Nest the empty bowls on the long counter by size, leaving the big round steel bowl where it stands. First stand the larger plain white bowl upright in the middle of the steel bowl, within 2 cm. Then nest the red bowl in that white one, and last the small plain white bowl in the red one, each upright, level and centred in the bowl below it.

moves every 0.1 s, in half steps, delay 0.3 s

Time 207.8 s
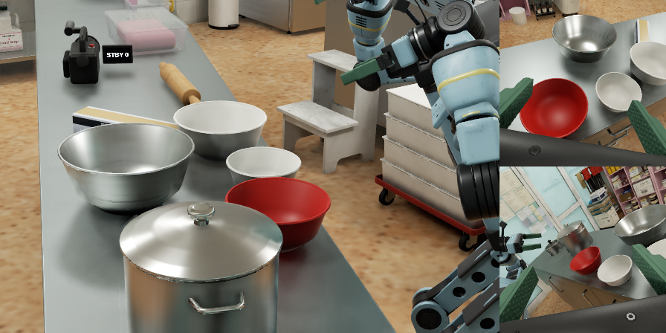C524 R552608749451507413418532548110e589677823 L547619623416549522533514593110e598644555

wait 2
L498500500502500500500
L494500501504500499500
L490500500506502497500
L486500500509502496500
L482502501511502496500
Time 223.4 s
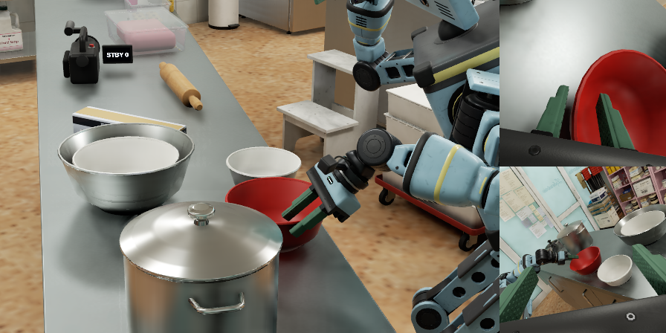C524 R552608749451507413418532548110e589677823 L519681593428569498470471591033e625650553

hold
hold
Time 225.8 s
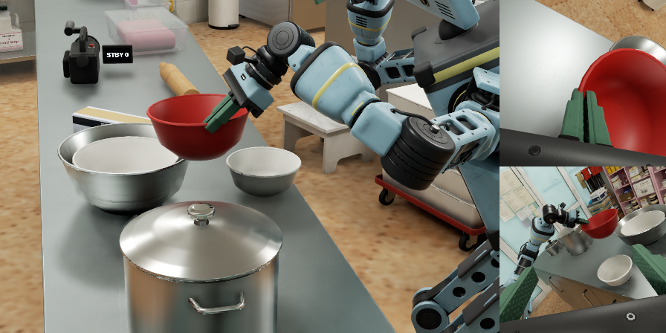C524 R553608749451507413418532548110e589677823 L479642616431572494470479593002e568634569

L411514546496500501500
L416528543496500501500
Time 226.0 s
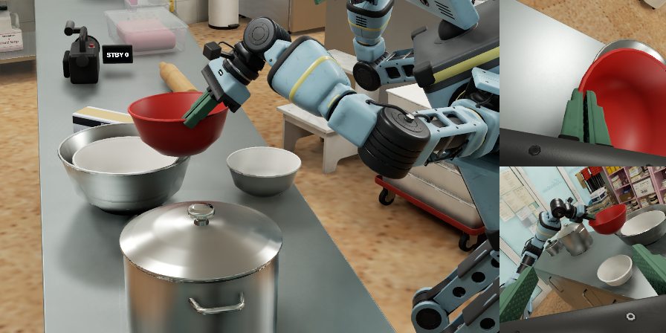C524 R552608749451507413418532548110e589677823 L469642621432573493470481593002e559632576

L427538537
L446546526
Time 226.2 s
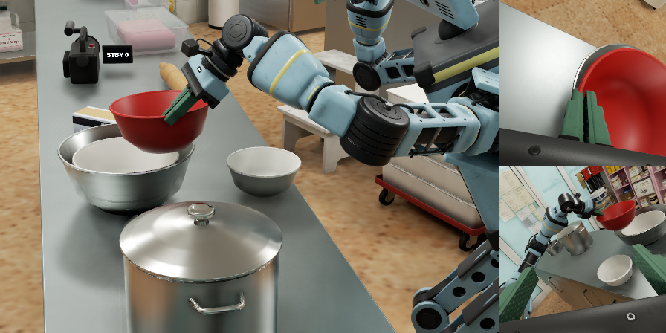C524 R552608749451507413418532548110e589677823 L461642625432573492469481593002e552630585

L468550516
L485546505
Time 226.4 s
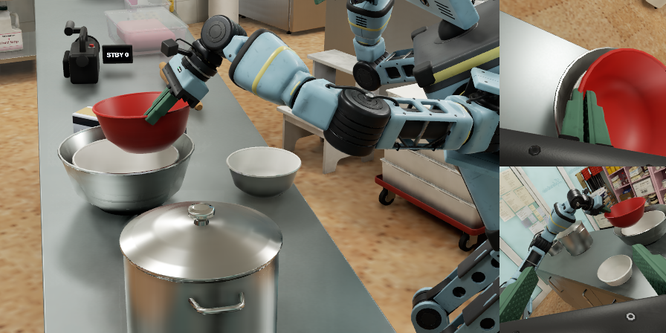C524 R552608749451507413418532548110e589677823 L452645631433573491469483594002e546630593

L494534501
L500518500
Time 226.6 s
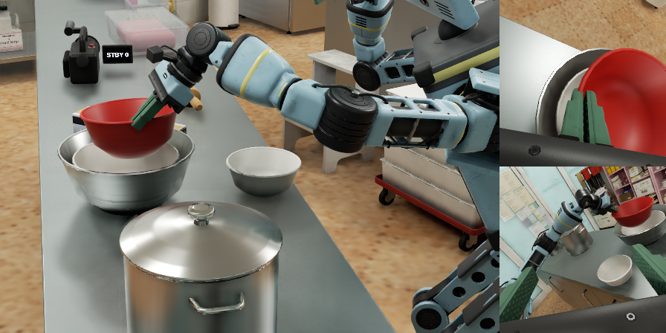C524 R552608749451507413418532548110e589677823 L443651636433573491469484594002e543632599

hold
hold
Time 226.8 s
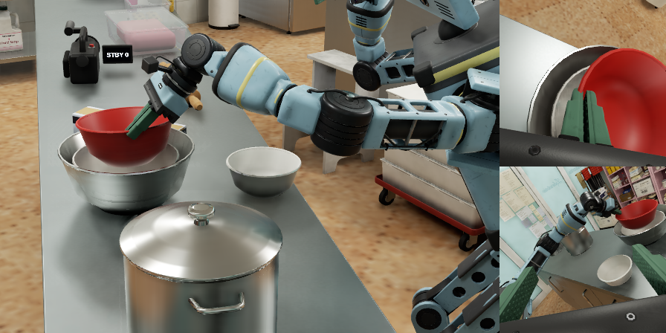C524 R552608749451507413418532548110e589677823 L441656637432573491469484594002e542634600

L500520498500500502500
L498542498501500504500
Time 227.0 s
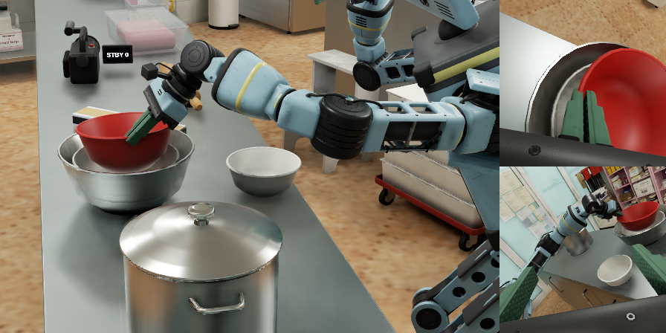C524 R552608749451507413418532548110e589677823 L441658637432573491470483594002e542635599

L498554500
L500550500
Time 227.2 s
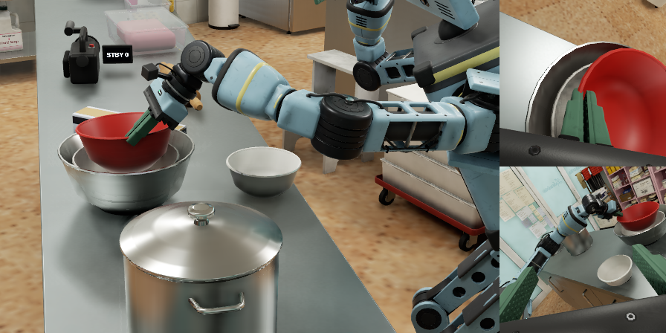C524 R552608749451507413418532548110e589677823 L441658637432573491470483594002e542635599

L502542502
L500530500
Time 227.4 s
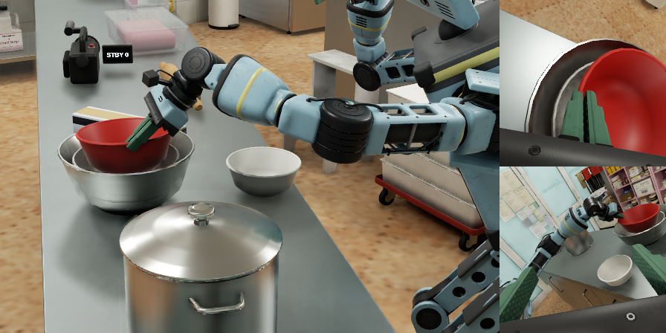C524 R553608749451507413418532548110e589677823 L441661637432572491470483594002e542638598

L500518498
L500508500500500500516
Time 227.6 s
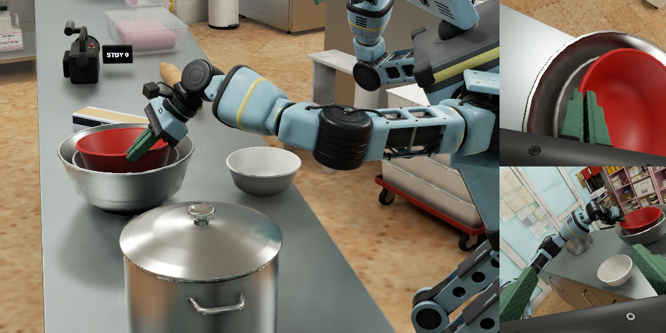C524 R552608749451507413418532548110e589677823 L441667637431572491470483594002e542640597

hold
L500500502
